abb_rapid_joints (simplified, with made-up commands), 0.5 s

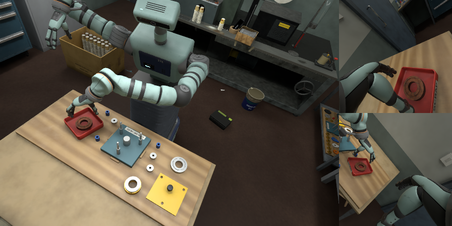R joints 130 107 -64 119 -115 115 -173, 437 -317 264, 0 0 -100, 100 0 0, 81, tips 13 -10 103, 18 89 104, 3 90 105. L joints 112 28 -63 70 106 -78 34, 611 -109 101, 1 0 -100, -56 83 0, 80, tips 13 7 104, 20 -85 105, 6 -85 105. Torso joints 115. Base. Camera 1004 312 740, -66 -13 -74, -36 92 16
T_ROB_R: MoveAbsJ [130.2,106.5,-64.3,119.2,-114.9,114.6,-172.7], v10, fine, tool0;
T_ROB_R: g_MoveTo 80.6;
T_ROB_R: Set_thumb [12.6,-10.3,103.3];
T_ROB_R: Set_index [17.8,89.0,104.3];
T_ROB_R: Set_middle [3.4,89.6,105.3];
T_ROB_L: MoveAbsJ [111.7,28.0,-62.9,70.5,106.3,-78.3,33.8], v10, fine, tool0;
T_ROB_L: g_MoveTo 80.0;
T_ROB_L: Set_thumb [12.9,7.1,104.2];
T_ROB_L: Set_index [19.9,-85.5,105.4];
T_ROB_L: Set_middle [5.6,-85.5,105.3];
Set_torso [114.8];
Set_base [0.0,0.0,0.0];

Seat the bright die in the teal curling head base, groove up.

T_ROB_R: MoveAbsJ [130.1,106.6,-64.3,119.1,-114.9,114.6,-172.8], v10, fine, tool0;
T_ROB_L: MoveAbsJ [111.1,47.6,-63.5,87.2,109.9,-81.5,44.8], v300, fine, tool0;
T_ROB_L: g_MoveTo 79.7;
T_ROB_L: Set_thumb [13.0,7.0,104.3];
T_ROB_L: Set_index [19.9,-84.8,105.5];
T_ROB_L: Set_middle [5.5,-85.7,105.2];
Set_base [0.0,-0.1,0.0];
